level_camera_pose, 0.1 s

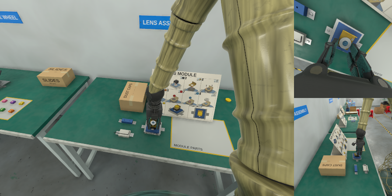R 37 598 466, 0 100 0, 100 0 1, 37. Base. Camera 666, 0 65 76, 100 0 0
R509650367500600500600500501037 B500500500

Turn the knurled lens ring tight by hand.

R512650367500600500589500546037
